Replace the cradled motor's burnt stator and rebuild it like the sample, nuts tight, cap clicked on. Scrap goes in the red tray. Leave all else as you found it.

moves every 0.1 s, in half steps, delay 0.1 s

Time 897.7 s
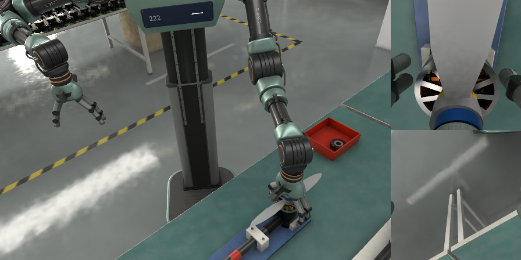C539 R393638444501600500600499504126t500425646i512574647m488574647e341568501 L552696389500600498441502581091t500555645i512446647m488446647e545618466

L501536506
L500540508
hold
L500540508
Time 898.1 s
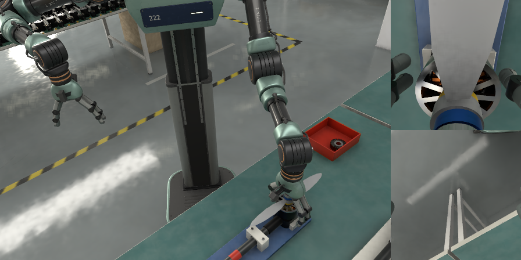C539 R393638444501600500600499504126t500425646i512574647m488574647e341568501 L552696389500600497441503581091t500555645i512446647m488446647e546618466

L504506493502500500500
hold
L503508495
hold
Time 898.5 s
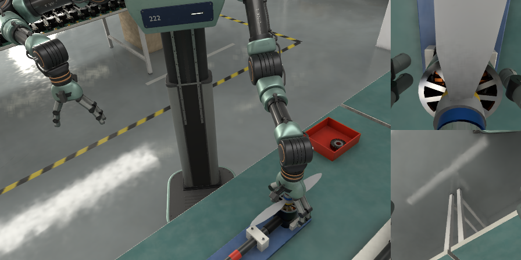C539 R394639444500600500600500504126t500425646i512574647m488574647e341569501 L552696388500600496441503581091t500555645i512446647m488446647e546619467

L502508500504500501500
hold
L502502498
L502492500
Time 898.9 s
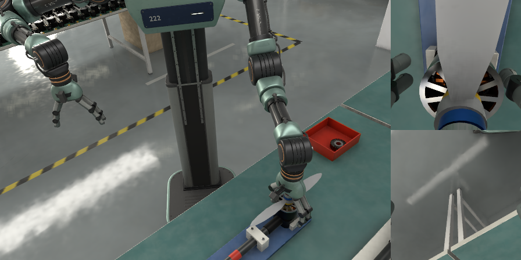C539 R394639443500600500600500504126t500425646i512574647m488574647e341568501 L552695388500600495441504580091t500555645i512446647m488446647e545619468

L502474500
L502446500
L502424502
L501414504
